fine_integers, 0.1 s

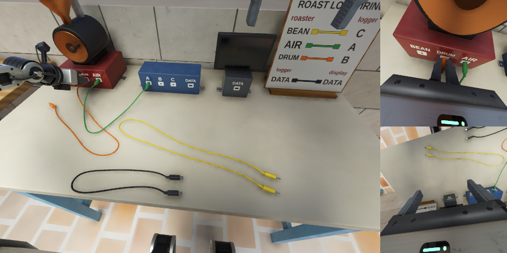R 386 -116 348, 0 0 -100, 0 100 0, 110. L 619 490 54, 76 0 -65, 0 -100 0, 11. Base. Head 5 50. Camera 117 8 415, 64 6 -77, 10 -100 0
38649,-11571,34768,-15,-31409,-7,11000,61924,49010,5422,-28464,4,-13177,1120,0,0,0,952,8724

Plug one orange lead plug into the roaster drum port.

38619,-11585,34787,-15,-31413,-9,11000,61767,48970,5520,-28429,10,-13270,17,13,2,-2,946,8719
